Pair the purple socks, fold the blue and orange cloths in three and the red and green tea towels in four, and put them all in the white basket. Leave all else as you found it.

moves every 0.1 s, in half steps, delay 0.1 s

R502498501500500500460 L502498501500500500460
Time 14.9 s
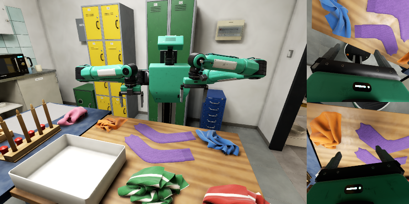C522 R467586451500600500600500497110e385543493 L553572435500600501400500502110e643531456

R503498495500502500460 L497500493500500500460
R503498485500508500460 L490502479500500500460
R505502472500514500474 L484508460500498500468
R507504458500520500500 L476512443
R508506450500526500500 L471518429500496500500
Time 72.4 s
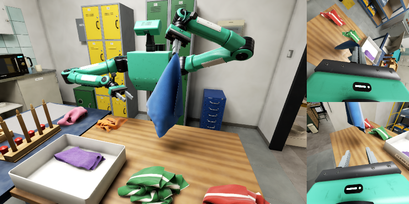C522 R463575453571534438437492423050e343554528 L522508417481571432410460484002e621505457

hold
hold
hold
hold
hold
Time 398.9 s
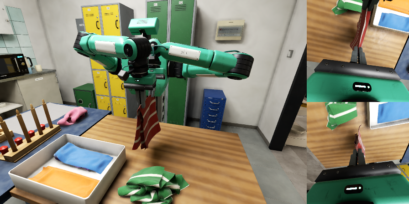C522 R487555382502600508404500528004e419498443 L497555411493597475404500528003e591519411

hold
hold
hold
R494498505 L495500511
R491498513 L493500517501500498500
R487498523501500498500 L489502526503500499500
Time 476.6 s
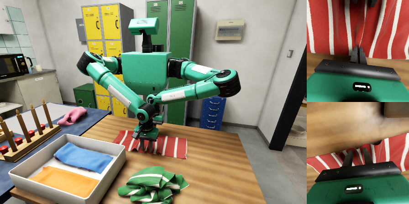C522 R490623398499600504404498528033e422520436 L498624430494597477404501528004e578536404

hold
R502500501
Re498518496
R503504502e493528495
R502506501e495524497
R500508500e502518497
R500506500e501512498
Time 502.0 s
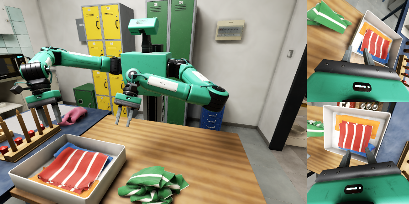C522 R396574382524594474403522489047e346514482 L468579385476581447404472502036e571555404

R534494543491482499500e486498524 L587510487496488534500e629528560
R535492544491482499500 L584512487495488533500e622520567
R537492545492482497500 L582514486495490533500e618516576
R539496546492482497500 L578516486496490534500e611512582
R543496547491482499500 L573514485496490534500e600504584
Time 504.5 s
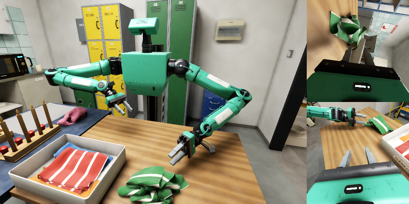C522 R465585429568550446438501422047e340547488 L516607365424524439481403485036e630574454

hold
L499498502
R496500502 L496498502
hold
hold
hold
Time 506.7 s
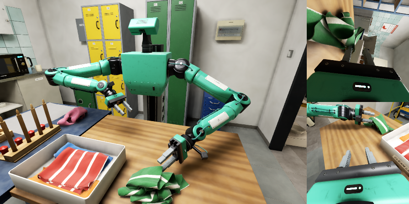C522 R464585429568550446438501422047e340547489 L504605355424524439481403485036e621576442

hold
hold
L499498502
hold
L499500502500500500482
L501504503
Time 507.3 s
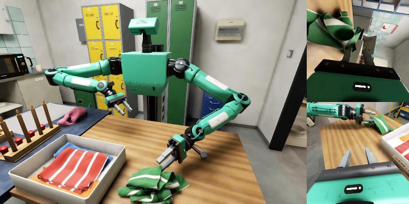C522 R464585429568550446438501422047e340547489 L504604355424524439481403485036e620575442

L502508504
hold
hold
hold
hold
L501502503500500500482
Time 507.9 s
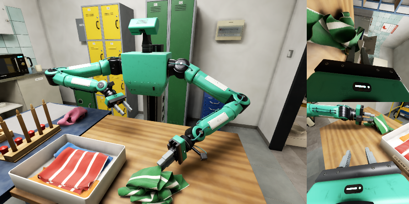C522 R464585429568550446438501422047e340547489 L504606355424524439481403485018e620576442

L502506504
hold
hold
hold
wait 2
L501488503499500497500
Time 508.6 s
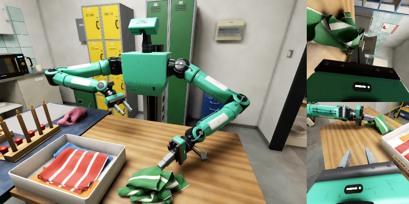C522 R464585429568550446438501422047e340547489 L504607355424524439481403485002e620577443

L501476503499502494500
R501498503 L503462502498502489500
R502500504 L503454502497504486500e511428474
R503500502 L507446505495506482500e512410472
R503500502 L505442506494510481500e511408476
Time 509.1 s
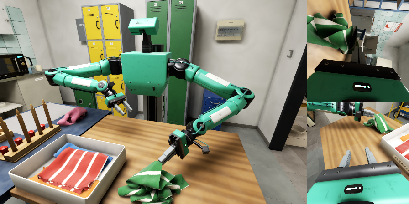C522 R465585429568550446438501422047e340547488 L505599355425529440473405487002e622567439

R503500502 L507442507493514478500e508402478
R505500503498500499500 L506444509491518477500e506406485
R506500502 L508444510491518477500e504414491
R504500501498500499500 L508444513491518477500e503428495
R504502501498500499500 L508444513490520476500e504446498
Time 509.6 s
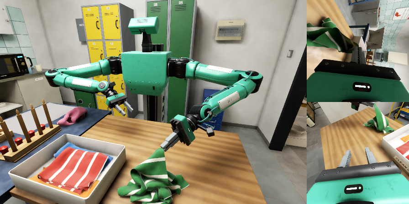C522 R466585429568549446438500422047e341548487 L507584357425540448454411499002e625543436

R506500502 L505442513490520476500
R506500502498500499500 L506442516491520474500
R506500502 L508442517490520476500
R506502502499500497500 L509444518490520479500
R506500502498500496500 L510444517489522480500
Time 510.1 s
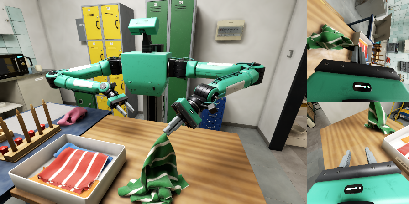C522 R468586428569548445438500422047e342551486 L510570360426552458437424516002e626533437

R509500501 L510444517487524484500
R509500501 L511444520485524487500
R509502501498500499500 L514444522484526489500
R508502503497500498500 L515444525485526487500e506484509
R508502503e504526501 L515444527486526488500
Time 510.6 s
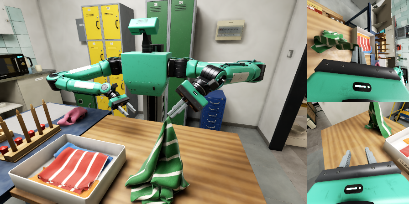C522 R470587428570545445438500422047e343555485 L514554365425558468434438542002e628530440

R509502501498500496500e506530502 L515442527485526490500
R510502500e507530500 L517444529484526489500
R512502501e508530498 L517446529485526487500
R511502502498500499500e510530500 L517446531486524488500
R509502501497500498500e509528501 L517446531485524490500
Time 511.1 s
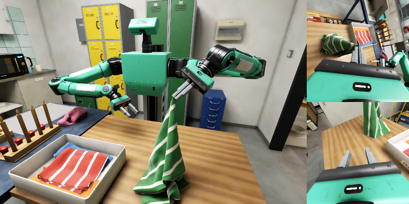C522 R473587428571544444438500421047e345562485 L518541371425562477440450562002e630527442

R509504501498500496500e511530502 L516448533484526489500
R512502501e509532501 L516446533484526489500
R512502501497500498500e512532501 L516446533485526490500
R512502501e512532501 L516446533486526493500
R512502501497500498500e513532502 L513446533485526497500
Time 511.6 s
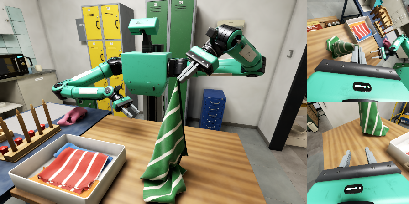C522 R476589428572541444438500421047e347570486 L523527379427566485452466581002e630524443

R512502501e513530502 L512444535484524499500
R513502502499502497500e514530500 L514446536484524499500
R513502502498502496500e516532501 L513444538484526499500
R513504502e516532501 L513446538486526500500
R514502500e517532500 L513448538486524500500
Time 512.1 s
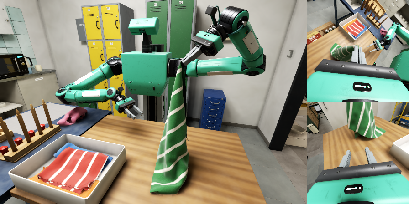C522 R479590427572538442438500422047e351578486 L527513388425566493472479594002e631522445

R517502500498500499500e517534500 L514448539486524500500
R517504500498500496500e518532502 L513448541486524500500
R517504500e520534502 L512448542486526500500
R517504500497500498500e522534503 L513448541486524500500
R517504500497500498500e525534503 L512454535487520501500
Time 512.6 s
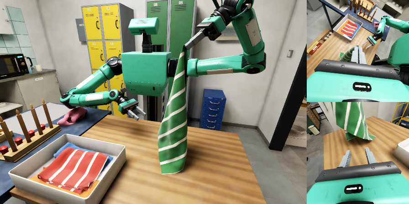C522 R484591427573536442438501422047e357587486 L531500398424565501494492600002e630520445

R517504500e525532503 L507462532489518502500
R514504500498500499500e521530505 L505472525493514503500
R512504501e517524504 L504478519495510504500
Re509514504 L502488511
hold
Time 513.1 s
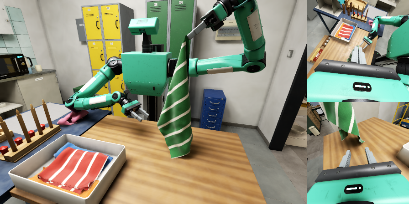C522 R488593426574535442438500422047e363596487 L533492404423564506507499600002e630518445

hold
L498498503
hold
L498498503498502499500
hold
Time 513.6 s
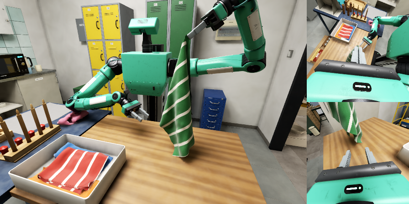C522 R488593426574535442438500422047e363596488 L533492404423564506507499600002e630518445

hold
hold
hold
hold
hold
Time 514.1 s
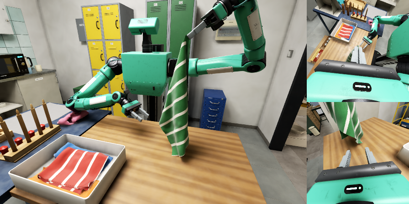C522 R488593426574535442438500422047e363596488 L533492404424564506508500600002e630518445

hold
hold
hold
hold
hold
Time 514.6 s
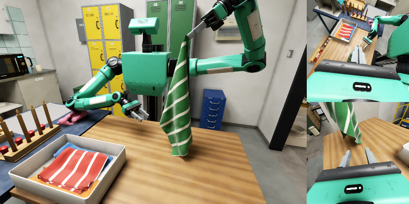C522 R488593426574535442438500422047e363596488 L533492404424564506508500600002e630518445

hold
hold
hold
hold
hold
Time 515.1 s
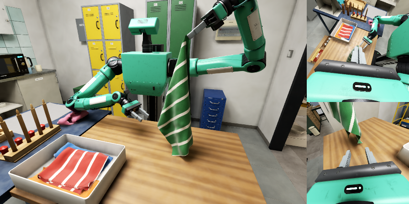C522 R488593426574535442438500422047e363596488 L533492404424564506508500600002e630518445

hold
hold
hold
hold
hold
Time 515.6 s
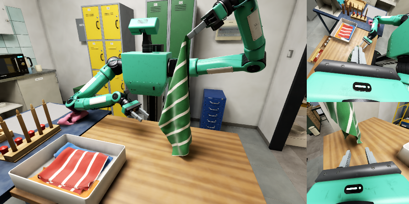C522 R488593426574535442438500422047e363596488 L533492404424564506508500600002e630518445

hold
hold
hold
hold
hold
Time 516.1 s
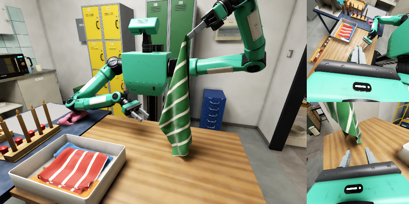C522 R488593426574535442438500422047e363596488 L533492404424564506508500600002e630518445

hold
hold
hold
hold
hold
hold
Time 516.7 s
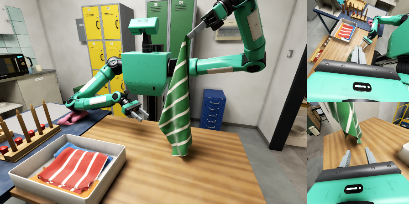C522 R488593426574535442438500422047e363596488 L533492404424564506508500600002e630518445

hold
hold
hold
hold
hold
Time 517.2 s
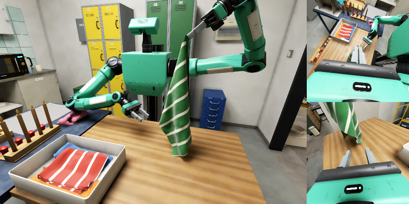C522 R488593426574535442438500422047e363596488 L533492404424564506508500600002e630518445

hold
hold
hold
hold
hold
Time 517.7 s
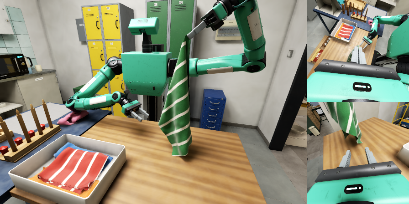C522 R488593426574535442438500422047e363596488 L533492404424564506508500600002e630518445

hold
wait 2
L499494504501500496500
L499492504500500490500
L497488505499500484500
L495486504496500481500
